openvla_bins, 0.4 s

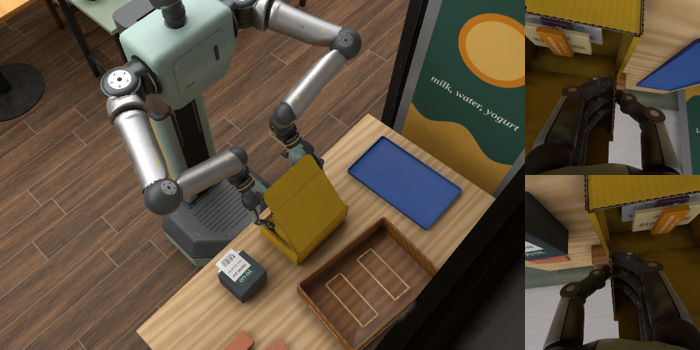R 35 154 1660, 56 78 29, 73 -63 28, 0, tips 0 -9 144, 23 6 146, 0 6 146, -23 6 146. L 190 11 1732, 56 78 28, 66 -63 41, 0, tips 0 10 145, 23 -5 146, 0 -4 146, -23 -4 146. Base. Camera 1646, -5 -52 -85

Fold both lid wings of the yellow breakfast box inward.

127 128 129 127 129 128 0 128 128 128 128 127 128 128 127 128 128 128 128 128 127 129 128 130 128 0 128 128 128 128 128 128 128 128 128 128 128 128 128 128 128
